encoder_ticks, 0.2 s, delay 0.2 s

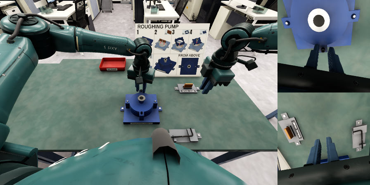R joints 118 40 -124 102 -72 71 -47, 466 -200 145, 0 0 -100, -99 -17 0, 14. L joints 97 21 -108 89 -83 75 -123, 480 67 79, -1 -1 -100, 15 99 -1, 22. Torso joints 422. Base. Head 10 49. Camera 106 13 487, 65 11 -75, 17 -99 0
3389,2501,633,3205,1233,2859,1510,14,3147,2289,818,3057,1109,2896,646,22,422,0,0,2048,2159,2603

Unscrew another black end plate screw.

3389,2501,633,3205,1233,2859,1510,14,3131,2292,841,3056,1093,2914,216,0,422,0,0,2048,2159,2602
